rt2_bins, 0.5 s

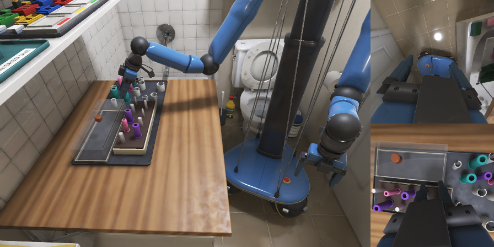R 459 -672 147, 32 -38 -87, -77 -64 -1, 32. L 510 150 55, 0 0 -100, 0 -100 0, 94. Camera 1078 -10 683, -66 -37 -66, -46 89 -4

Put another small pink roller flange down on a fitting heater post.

0 48 70 116 128 128 87 168 128 128 128 128 128 128 0
